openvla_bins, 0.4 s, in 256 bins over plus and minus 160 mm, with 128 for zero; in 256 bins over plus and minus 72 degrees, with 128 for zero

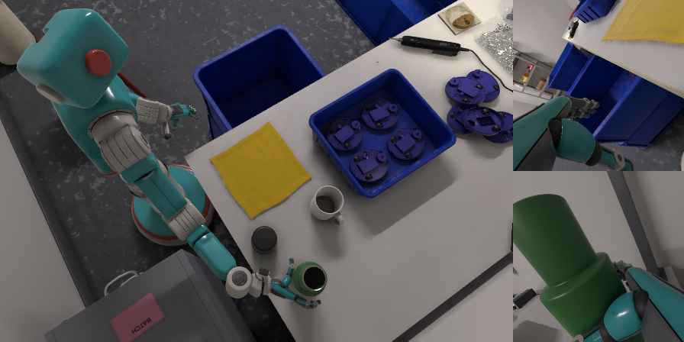R 121 254 831, 84 -46 29, 53 80 -26, 63, tips 10 -24 70, 14 87 70, 3 88 71, -8 88 68, -20 81 56. L -221 -149 1085, 0 31 95, -84 51 -17, 63, tips 10 8 81, 14 -69 82, 3 -70 83, -8 -70 80, -19 -69 68. Camera 1021, 0 -31 -95

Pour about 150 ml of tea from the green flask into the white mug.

129 127 128 128 128 128 255 128 131 131 128 124 131 128 124 131 128 124 131 129 125 132 128 128 128 128 128 128 255 128 128 128 128 128 128 128 128 128 128 128 128 128 128 128
